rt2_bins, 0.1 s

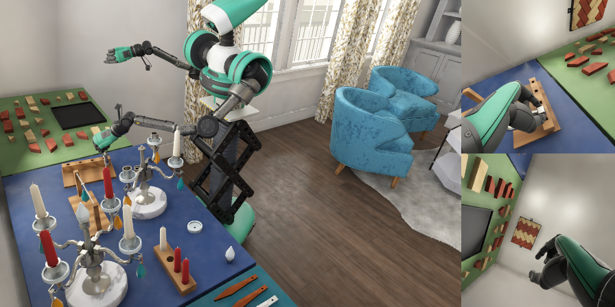R 400 -541 346, 54 -77 -33, 82 57 1, 15, tips 15 26 124, 15 68 126, 6 44 74, -10 40 66, -21 39 59. L 603 -69 102, -4 -40 -91, -99 11 0, 3, tips 15 -33 124, 16 -57 126, 7 -45 63, -10 -42 56, -22 -41 51. Base. Camera 903 1231 891, -53 -67 -52, -81 57 9

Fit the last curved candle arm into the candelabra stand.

0 128 128 128 128 128 128 215 128 128 128 128 128 128 128 128 128 128 128 128 128 128 128 120 129 133 128 135 132 255 128 128 128 128 128 128 128 128 128 128 128 128 128 128 128 128 128 128
